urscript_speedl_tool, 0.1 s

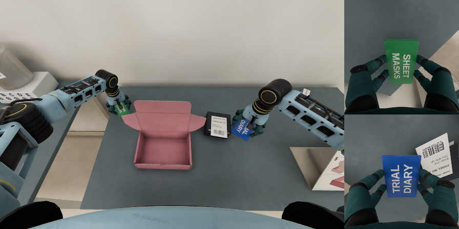R 323 533 304, 1 100 1, -80 0 60, 69, tips 19 -42 131, 19 43 132, -19 43 131, -19 -42 132. L -285 603 464, -6 99 9, -85 0 -53, 53, tips 19 34 131, 19 -35 131, -19 -35 131, -19 34 131. Base. Head 0 55. Camera 1464, 0 82 57, 100 0 0

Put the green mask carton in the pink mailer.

speedl(in_tool([0.217, 0.083, -0.026, 0.00, 0.00, -0.38]), a=5) # right
rq_move(130) # right
set_thumb([0.000, 0.000, 0.000]) # right
set_index([0.000, 0.000, 0.000]) # right
set_middle([0.000, 0.000, 0.000]) # right
set_ring([0.000, 0.000, 0.000]) # right
speedl(in_tool([0.002, 0.006, -0.001, 0.00, 0.00, 0.00]), a=5) # left
rq_move(169) # left
set_thumb([0.000, 0.000, 0.000]) # left
set_index([0.000, 0.000, 0.000]) # left
set_middle([0.000, 0.000, 0.000]) # left
set_ring([0.000, 0.000, 0.000]) # left
set_base([0.000, 0.000, 0.00])
set_head([0.00, 0.00])
